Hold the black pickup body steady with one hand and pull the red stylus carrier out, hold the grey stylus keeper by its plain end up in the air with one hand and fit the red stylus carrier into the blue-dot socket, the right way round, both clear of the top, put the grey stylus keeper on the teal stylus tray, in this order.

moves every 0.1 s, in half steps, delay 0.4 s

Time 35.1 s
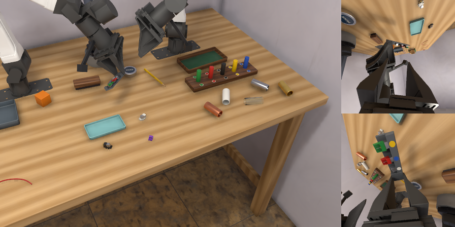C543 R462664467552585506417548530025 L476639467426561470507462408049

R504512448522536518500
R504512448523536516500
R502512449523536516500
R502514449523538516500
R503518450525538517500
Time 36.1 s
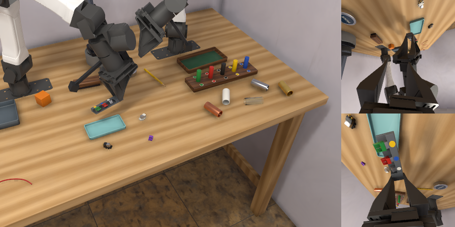C543 R462670446533593513439510579025 L476639467426561470507462408049

R504514479510514507500
R504508488507510504500
R504506493
hold
hold
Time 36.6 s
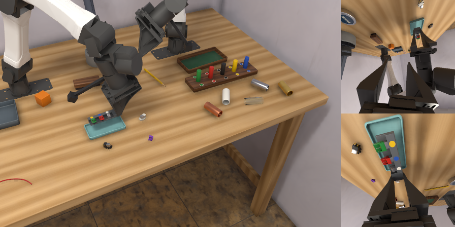C543 R462676438527595518456496590025 L476639467426561470507462408049

hold
R499514497501502503500
R493528496500502504500
R491538495
R490544497
R492542498
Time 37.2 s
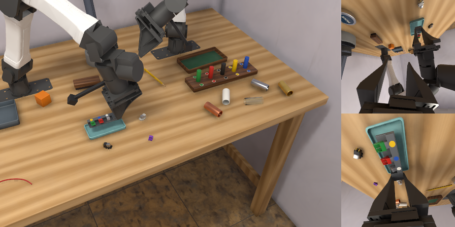C543 R462677437526595519458494591025 L476639467426560470507462408049

R494538499
R495528497
R495522497
R495520497
L500486500
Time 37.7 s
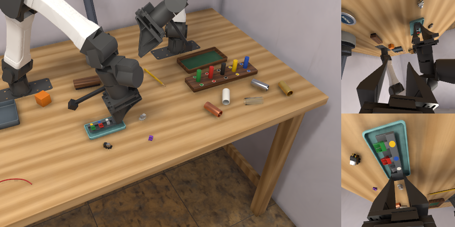C543 R461683436526595519459493591025 L476639467426560470507462408049

hold
R495522497
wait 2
R498514499501502503511
R501508498500500500500
hold
R501506498
R504496497
R505484494499500497500
